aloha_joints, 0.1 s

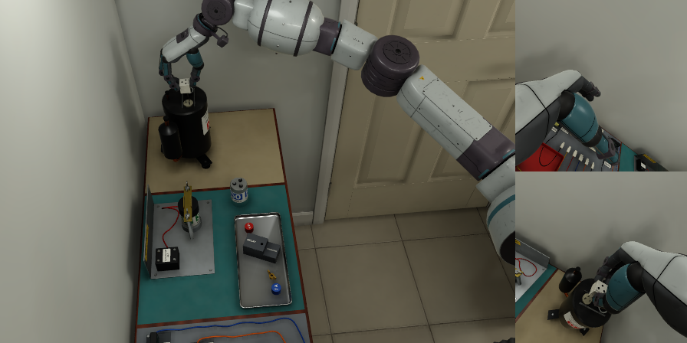R joints -30 128 70 40 112 -65 -20, 919 -679 311, 0 -1 -100, 100 8 0, 21, tips 22 37 153, 34 79 154, 9 79 154. L joints 86 51 -6 124 61 -90 104, 717 280 425, 47 -77 -44, -79 -59 17, 119, tips 21 13 152, 30 -130 154, 6 -130 154. Torso joints 296. Base. Camera 717 427 1259, 0 -63 -77, -100 1 -1
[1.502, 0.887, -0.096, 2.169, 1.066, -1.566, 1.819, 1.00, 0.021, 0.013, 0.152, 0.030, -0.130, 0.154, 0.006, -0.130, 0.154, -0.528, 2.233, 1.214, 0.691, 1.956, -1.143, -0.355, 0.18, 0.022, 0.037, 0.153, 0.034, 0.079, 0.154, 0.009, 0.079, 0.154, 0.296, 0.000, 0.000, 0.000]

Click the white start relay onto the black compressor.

[1.502, 0.888, -0.096, 2.169, 1.066, -1.565, 1.819, 1.00, 0.021, 0.013, 0.152, 0.030, -0.130, 0.154, 0.006, -0.130, 0.154, -0.543, 2.208, 1.205, 0.736, 1.950, -1.107, -0.329, 0.06, 0.026, 0.071, 0.139, 0.031, 0.061, 0.147, 0.008, 0.061, 0.146, 0.296, 0.000, 0.000, 0.000]
